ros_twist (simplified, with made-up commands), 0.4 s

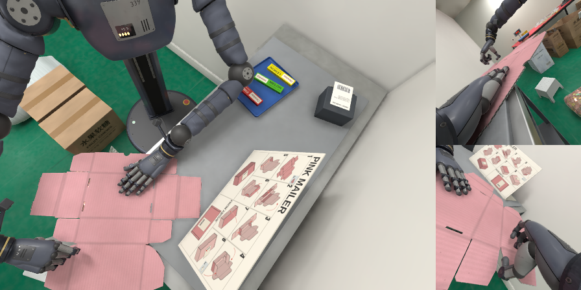R 602 -432 879, 16 20 -97, 60 76 26, 29, tips 16 16 107, 16 77 108, 6 44 74, -10 40 66, -21 39 60. L 467 -168 803, 14 -41 -90, -27 86 -43, 31, tips 56 -104 74, 27 -144 96, 4 -154 101, -18 -145 97, -40 -124 84. Camera 716 -47 1617, -28 21 -94, 44 90 7

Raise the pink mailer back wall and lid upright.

right_twist: {linear: {x: 0.004, y: -0.003, z: -0.015}, angular: {x: 0.00, y: 0.00, z: 0.00}}
right_gripper: {position: 0.029}
right_thumb: {thumb_x: 0.000, thumb_y: 0.000, thumb_z: 0.000}
right_index: {index_x: 0.000, index_y: 0.000, index_z: 0.000}
right_middle: {middle_x: 0.000, middle_y: 0.000, middle_z: 0.000}
right_ring: {ring_x: 0.000, ring_y: 0.000, ring_z: 0.000}
right_little: {little_x: 0.000, little_y: 0.000, little_z: 0.000}
left_twist: {linear: {x: 0.000, y: 0.000, z: 0.000}, angular: {x: 0.00, y: 0.00, z: 0.00}}
left_gripper: {position: 0.015}
left_thumb: {thumb_x: -0.002, thumb_y: 0.000, thumb_z: 0.000}
left_index: {index_x: 0.000, index_y: 0.000, index_z: 0.000}
left_middle: {middle_x: 0.000, middle_y: 0.001, middle_z: 0.001}
left_ring: {ring_x: 0.000, ring_y: 0.000, ring_z: 0.003}
left_little: {little_x: 0.000, little_y: 0.000, little_z: 0.000}
